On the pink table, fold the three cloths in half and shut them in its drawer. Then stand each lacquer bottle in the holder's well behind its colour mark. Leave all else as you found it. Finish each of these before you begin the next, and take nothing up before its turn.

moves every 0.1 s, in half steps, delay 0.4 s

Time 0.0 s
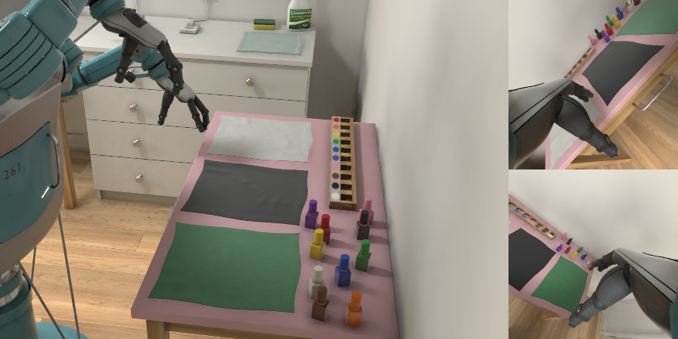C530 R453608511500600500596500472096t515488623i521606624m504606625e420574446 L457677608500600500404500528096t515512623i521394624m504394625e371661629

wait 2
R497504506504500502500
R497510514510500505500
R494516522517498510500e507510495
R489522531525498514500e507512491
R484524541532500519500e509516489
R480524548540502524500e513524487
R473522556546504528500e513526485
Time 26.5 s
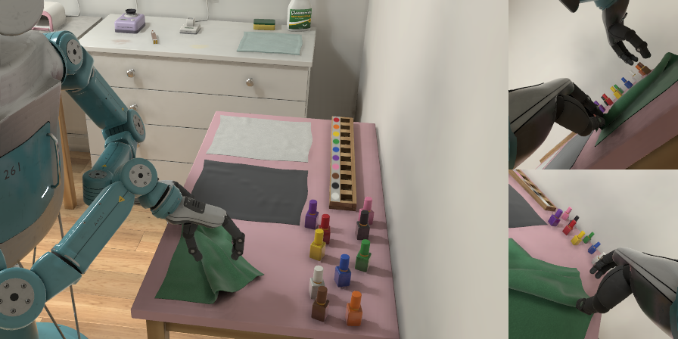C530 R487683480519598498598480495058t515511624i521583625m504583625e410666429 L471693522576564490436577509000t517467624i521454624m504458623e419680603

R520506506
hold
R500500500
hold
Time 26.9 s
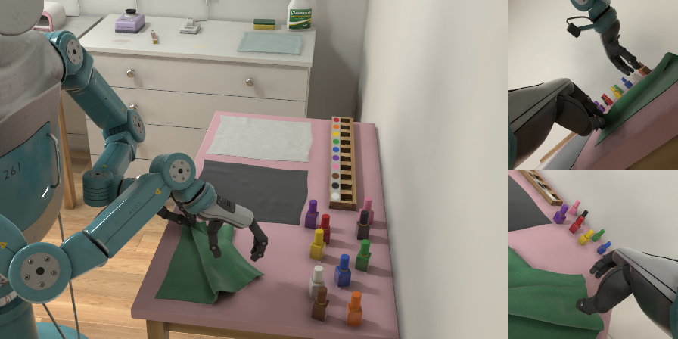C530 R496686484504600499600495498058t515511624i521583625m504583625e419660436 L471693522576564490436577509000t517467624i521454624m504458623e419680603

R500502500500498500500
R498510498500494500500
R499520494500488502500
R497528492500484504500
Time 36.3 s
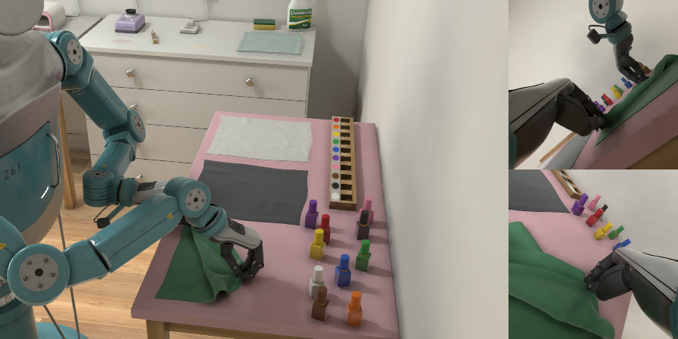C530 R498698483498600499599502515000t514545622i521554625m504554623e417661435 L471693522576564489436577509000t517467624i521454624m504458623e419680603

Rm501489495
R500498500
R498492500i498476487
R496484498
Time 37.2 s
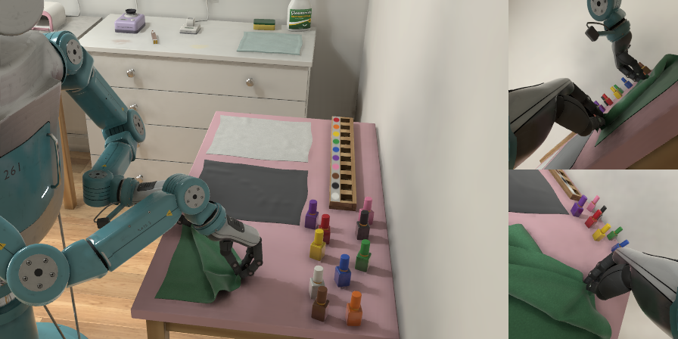C530 R497695482498600499599502515000t513546622i521553625m504553624e417661435 L471693522576564489436577509000t517467624i521454624m504458623e419680603

R496484500
hold
hold
hold
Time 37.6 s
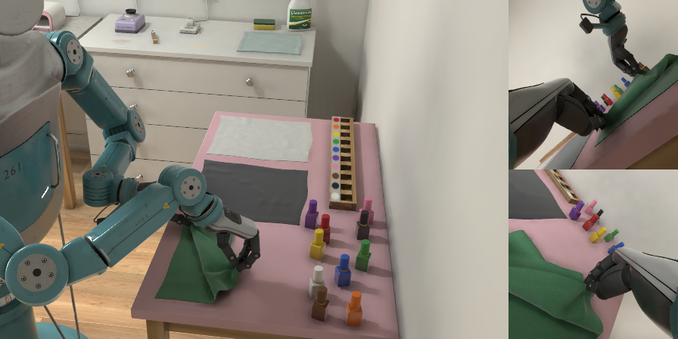C530 R496690482499600499599502515000t513546622i521553625m504553624e418660433 L471693522576564489436577509000t517467624i521454624m504458623e419680603

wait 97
R494494495500504498500
R487488491500506496500
R483484488501508494500
R481484488501510492500
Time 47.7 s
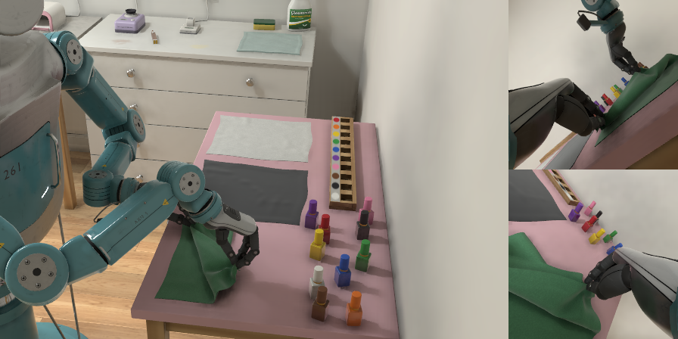C530 R495689482498600499599502515000t513546622i521553625m504553624e418659433 L471693522576564489436577509000t517467624i521454624m504458623e419680603

R477484488501512494500
R475486484501512494500
R473488484501514492500
R471494483501514490500
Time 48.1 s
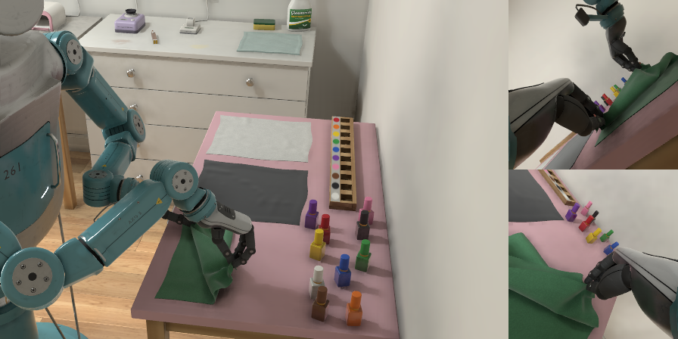C530 R493687480501600500599499511000t513546622i521553625m504553624e416660431 L471693522576564489436577509000t517467624i521454624m504458623e419680603

R467498485499516486500
R463502483498516482500
R461504482498516478500
R459506484496516476500
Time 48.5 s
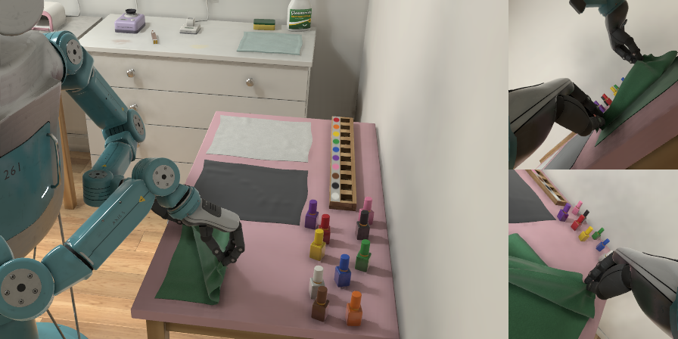C530 R488684477507600500600493502000t513546622i521553625m504553624e413663427 L471693522576564489436577509000t517467624i521454624m504458623e419680603

R461506486496518476500e459524482
R465506487496516476500
R469510487494512473500
R473512490495508471500
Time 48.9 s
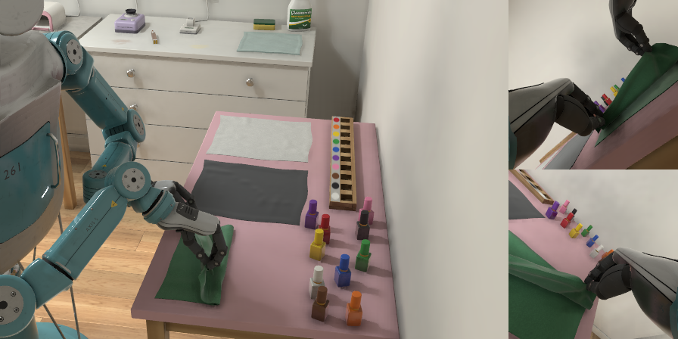C530 R481684474520598498598480491000t513546622i521553625m504553624e405669423 L471693522576564489436577509000t517467624i521454624m504458623e419680603

R477514492492508473500
R479516490492508473500
R481518492492506475500
R483518492492504477500
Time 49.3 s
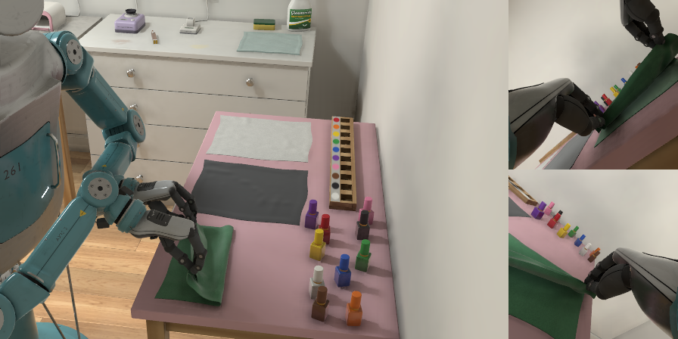C530 R474685471538592493591462482000t514546622i521552625m504553624e396674420 L471692521576564489436577509000t517467624i521454624m504458623e419680603

R487518493492504477500
R491518493494506479500
R493518493495506484500e484506501
R494516495495504486500e490502499
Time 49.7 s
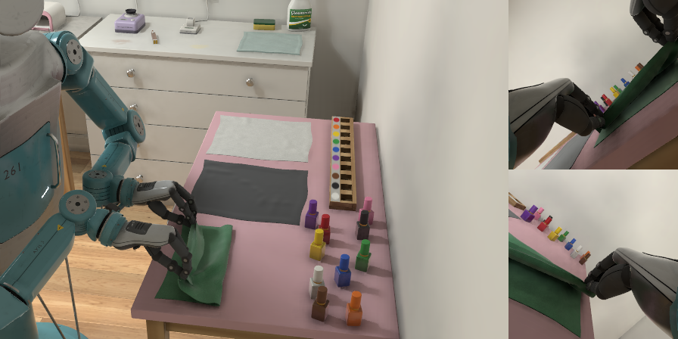C530 R470688470554583487580444480000t514546622i521552625m505553624e387678419 L471692521576564489436577509000t517467624i521454624m504458623e419680603

R499512494
hold
R503502494498502500500
R503502494
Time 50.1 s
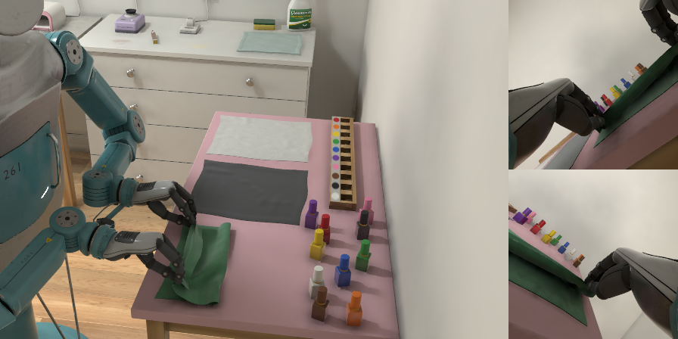C530 R467691470566573482571432480000t514546622i521552625m505553624e382681420 L471692521576564489436577509000t517467624i521454624m504458623e419680603

hold
Rt506530483i498478488 Lt503465483i496524486m501508495
Rt504519490i498486493m500496497 Lt502473489i498514492m500500498
R503500494t502497500i500503499m500507500 L502498504t499493498i500493500m500486501
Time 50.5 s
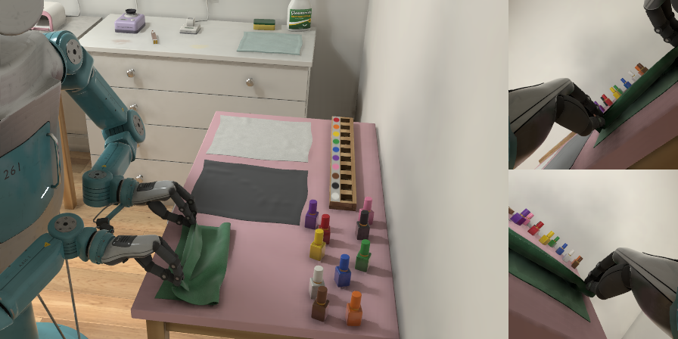C530 R467692470568571481568429480000t514546622i521552625m505553624e381681420 L471693521576564489436577509000t517467624i521454624m504458623e419680603

Rt502480503i501515501m500515501 Lt499507501i500481502m500473504
Rt502478503i502516501m500516502 Lt498511501i500479501m500478502
Rt501482502i501514501 L500500502t499513502m500486501
Rt500493500i500505500m500504500 Lt499506501i500493500
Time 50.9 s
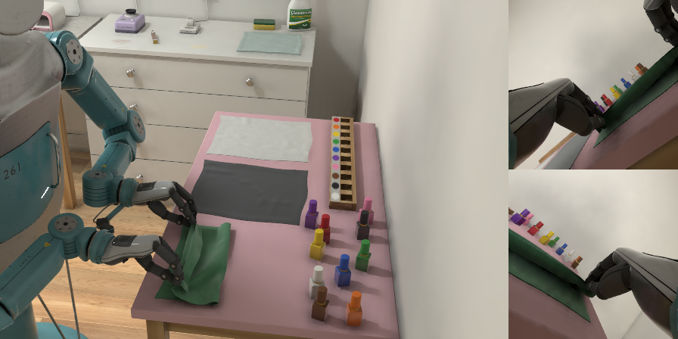C530 R467692470569570481567429480000t513545622i519553625m504553624e381681420 L471693521576564489436577509000t517466623i521453624m504456623e419680603

Rt500499500 Lt500502500m500499500
Ri500499500m500499500
Rt500501500
hold
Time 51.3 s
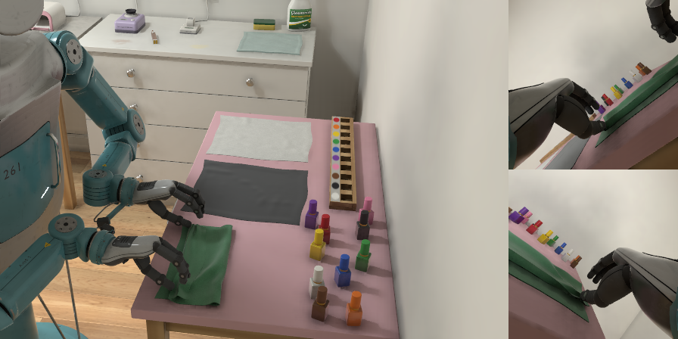C530 R467691469568570480567429480030t515524625i521570625m504569626e381681419 L471692522576564489436577509029t515475624i521431626m504431625e419680603

hold
R500498500 L500498500
hold
R500498500 L500498500
R500498500 L500498500
R498496500 L500496500
R492494501 L494494501
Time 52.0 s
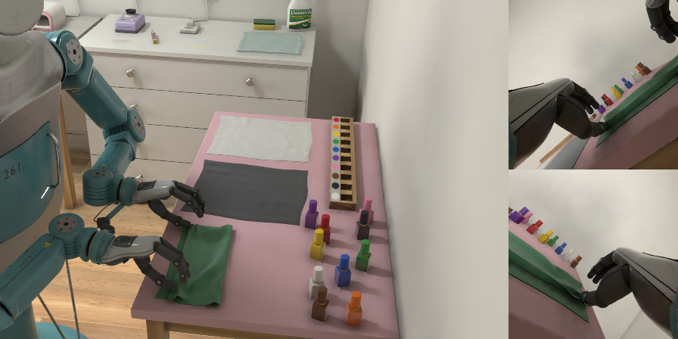C530 R467691469568570480568429480030t515525625i521569625m504569626e381681420 L471692522576564489436577509030t515476624i521431626m504431625e419680603

R486494501 L486494503
R480492502 L480492502
R478490504 L478490502
R480490504 L480490502
R484494503 L482492502
